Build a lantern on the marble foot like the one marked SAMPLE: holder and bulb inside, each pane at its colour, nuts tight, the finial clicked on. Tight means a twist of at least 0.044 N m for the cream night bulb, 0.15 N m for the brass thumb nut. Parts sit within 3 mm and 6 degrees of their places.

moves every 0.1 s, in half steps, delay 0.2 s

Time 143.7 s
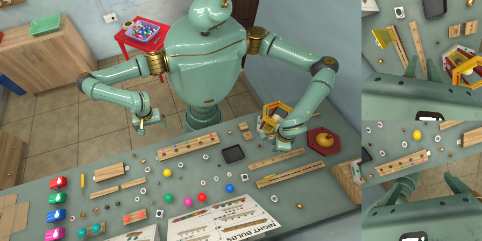C559 R446685349500600500402500482110e383639385 L583717326501600501513499599026e622651383

L476512417498464500500
L475518415498464500500
L478520422498468500500
L487514454498480500500
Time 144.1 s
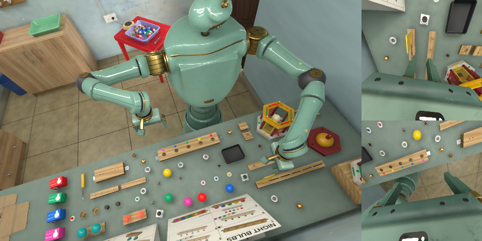C559 R446685349500600500402500482110e383639385 L579719310501600501489499599026e610653374

L497506485
hold
hold
hold
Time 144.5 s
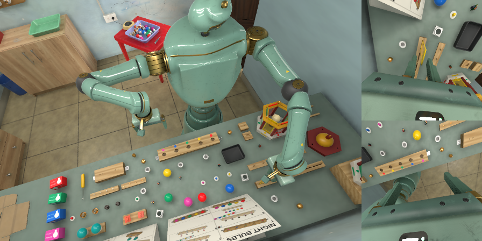C559 R446685349500600500402500482110e383639385 L576721299501600501474500596026e595656367

hold
L500510502
L500522502
L500528500
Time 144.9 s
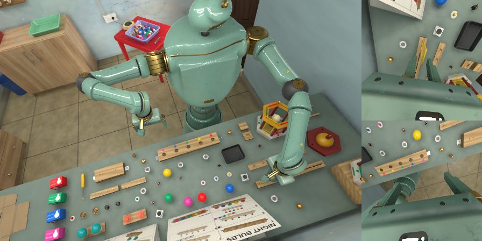C559 R445685349500600500402500482110e383639385 L576722299501600500474500597026e596657368

L498524500
L498514500
hold
hold
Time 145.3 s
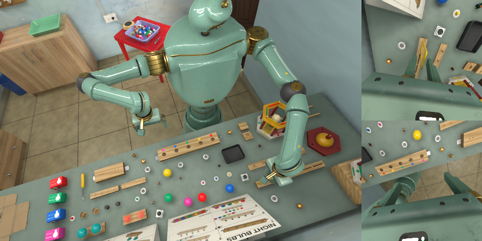C559 R446685349500600500402500482110e383639385 L576727299501600500474500597026e595659367

L502498502500500498474
hold
L498500500
hold
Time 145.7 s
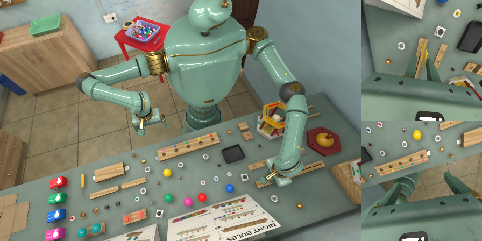C559 R446685349500600500402500482110e383639385 L576728299502600500474500597002e594660367

L500494500
L502466502
L504438509500502502500e527458506
L514428530500510502500
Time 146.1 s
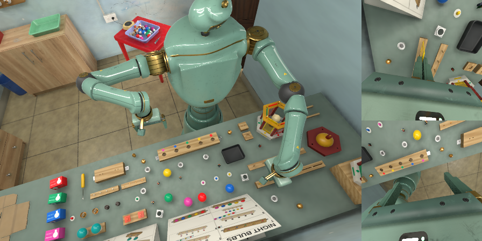C559 R446685349500600500402500482110e383639385 L576726299502600501474500597002e595658367

L523430554500516500500
L532436572500522500500
L538442583502526500500
L541444588504528501500
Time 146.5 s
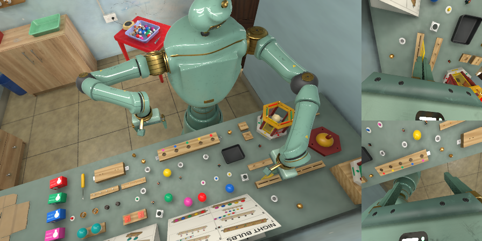C559 R446685349500600500402500482110e383639385 L579711307502600499483502598002e611648374

L539448586504528501500
L539448588502528500500
L539446588502528500500
L539446588504528501500
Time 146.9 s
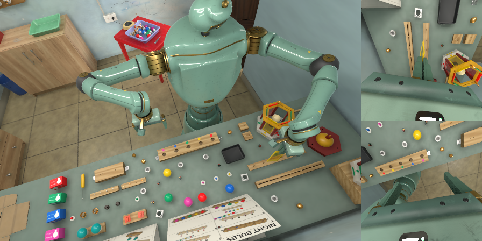C559 R446685349500600500402500482110e383639385 L587700325501600499503501600002e628641389

L539448588504528499500
L539448588502528498500
L541450588502530500500
L542466593502530500500
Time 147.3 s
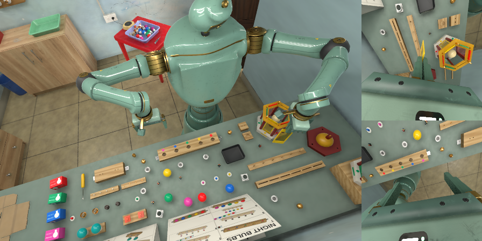C559 R446685349500600500402500482110e383639385 L595688344501600499524501597002e639638406

L543480597502530500500
L545490599502532498500
L545494599504532499500
L545496599504532499500
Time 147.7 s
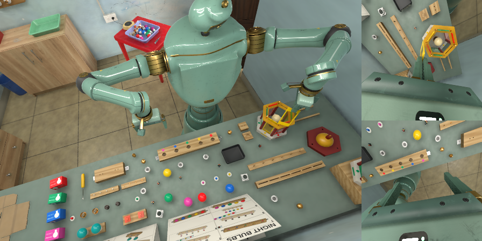C559 R446685349500600500402500482110e383639385 L604681365500600499546501589002e647640426

L545502597502532498500
L538516582502526500500
L528532563504520501500
L517546536502512498500
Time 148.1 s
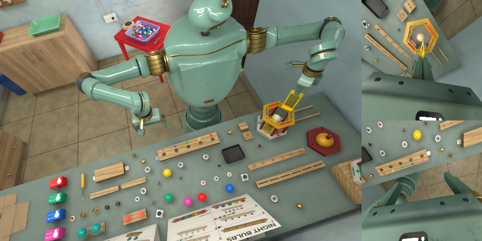C559 R446685349500600500402500482110e383639385 L614681386500600499565501576002e649648448

L506550511
L500530502
L500508500
hold
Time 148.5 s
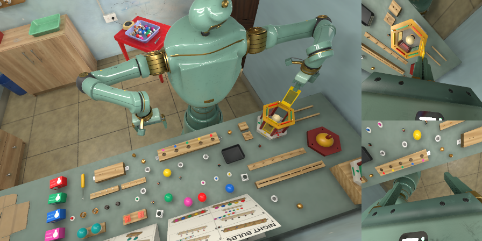C559 R446685349500600500402500482110e383639385 L616691392500600501571499571002e648652455

hold
L500504502
L500510502
L500514502
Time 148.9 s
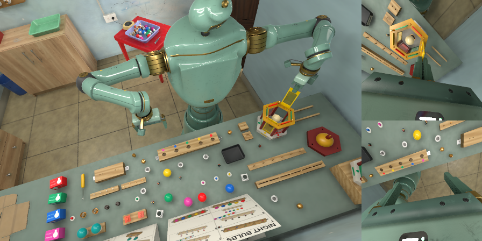C559 R446685349500600500402500482110e383639385 L616692392500600500571500571002e648652455

L498514500
hold
hold
L502510502
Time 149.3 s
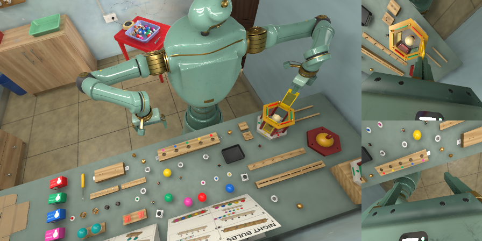C559 R445685349500600500402500482110e383639385 L616693392500600501571499571002e648652456

hold
L502508502
L500500500
L500492500
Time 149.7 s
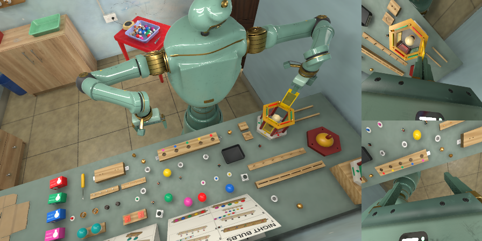C559 R445685349500600500402500482110e383639385 L616693392500600500571500571002e648652456

L500490502
hold
hold
hold
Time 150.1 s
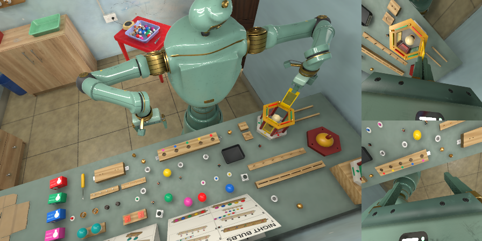C559 R446685349500600500402500482110e383639385 L616692392500600500571500571002e648652456

L500500500
L500502500
L500510500
L500514500
hold
L500508502
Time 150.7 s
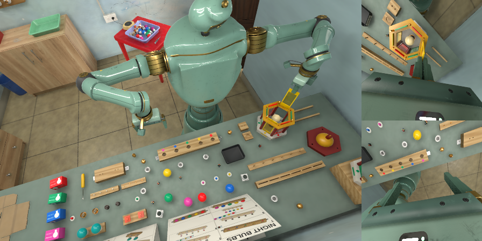C559 R446685349500600500402500482110e383639385 L616693392500600500571500571002e648652456

hold
hold
L502498500
L502490500
L500490502
